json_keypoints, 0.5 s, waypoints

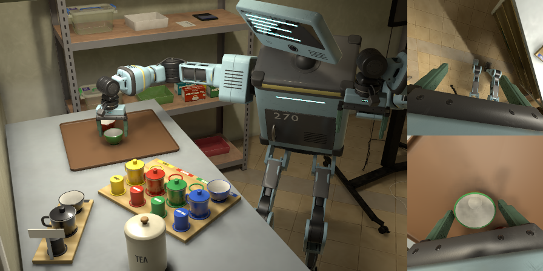R 225 -736 812, -1 0 -100, 32 -95 0, 94. L 391 203 1058, 0 0 -100, 0 -100 0, 110. Base. Camera 1640 151 1654, -84 -29 -46, -33 94 0
{"right": {"points": [225.8, -736.3, 931.7, 206.8, -682.5, 811.7, 243.0, -790.3, 811.6]}, "left": {"points": [391.4, 202.6, 1177.7, 391.4, 137.6, 1057.7, 391.4, 267.6, 1057.7]}, "base": [0.0, 0.0, 0.000]}

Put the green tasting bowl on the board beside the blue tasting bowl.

{"right": {"points": [225.8, -736.2, 931.8, 210.6, -693.6, 811.8, 239.3, -779.1, 811.7]}, "left": {"points": [391.7, 202.6, 1177.5, 391.7, 137.6, 1057.5, 391.7, 267.6, 1057.5]}, "base": [0.0, -0.3, 0.000]}
